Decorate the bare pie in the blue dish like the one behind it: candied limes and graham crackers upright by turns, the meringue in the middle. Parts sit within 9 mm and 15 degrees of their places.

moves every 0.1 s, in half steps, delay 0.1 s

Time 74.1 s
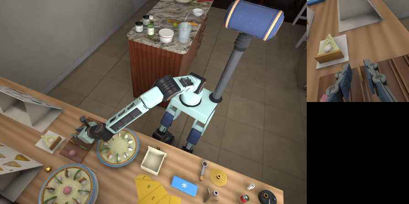C551 R402723370428561532541500591028e524641381

R491516504500500500486
R490524502
R496526501
R500522500
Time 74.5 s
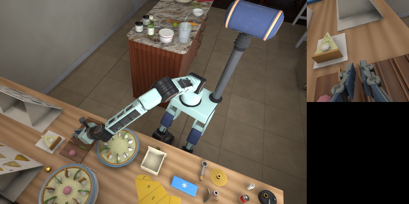C551 R401727371428561532541499591014e523643381

R500516500
R500510500
R500506500
hold
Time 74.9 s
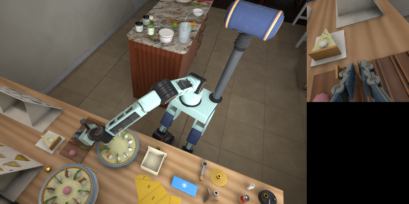C551 R401730371428561532541500591014e522645380

hold
R500500500500500500486
hold
hold
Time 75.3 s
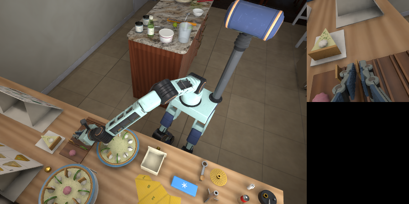C551 R401730371428561532540500591006e522646380

hold
R500498500
R500490500
R500478500
